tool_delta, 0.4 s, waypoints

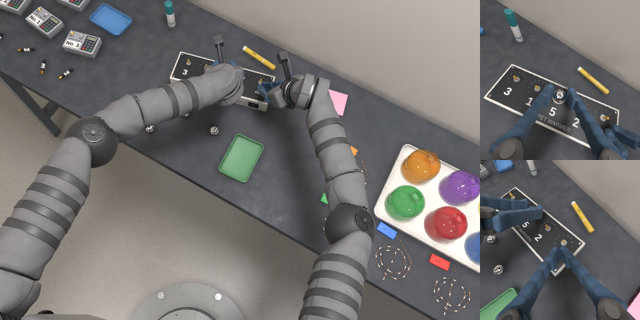R 115 1024 617, -37 77 51, 81 0 59, 0. L -1 1011 679, 1 73 69, 100 0 -1, 28. Camera 1091, 4 93 36, 100 -4 0

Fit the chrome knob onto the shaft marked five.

R494500507500499500500 L487500514499499501491
